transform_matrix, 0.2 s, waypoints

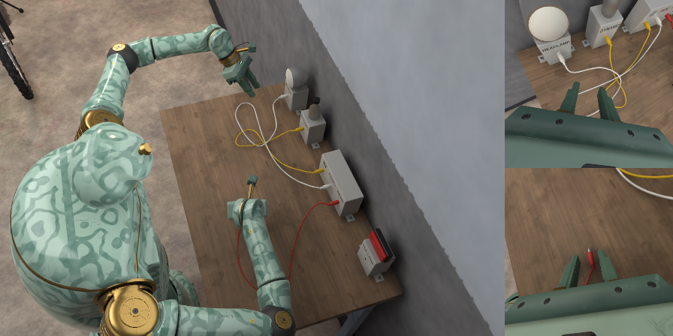R 419 93 37, 12 56 -82, 98 -22 0, 34. L 559 456 131, 45 -41 -79, -63 -78 4, 34. Base. Camera 241 -530 1226, 17 52 -84, 95 -30 0
right matrix: 0.183 0.975 0.122 0.419 0.799 -0.220 0.559 0.093 0.572 -0.004 -0.820 0.037; gripper: 0.034
left matrix: 0.635 -0.628 0.450 0.559 -0.480 -0.777 -0.407 0.456 0.605 0.042 -0.795 0.131; gripper: 0.034
base: 0.000 0.000 0.000

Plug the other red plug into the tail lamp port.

right matrix: 0.182 0.975 0.124 0.419 0.799 -0.220 0.559 0.093 0.573 -0.003 -0.820 0.036
left matrix: 0.585 -0.695 0.418 0.547 -0.555 -0.719 -0.418 0.454 0.591 0.013 -0.807 0.137
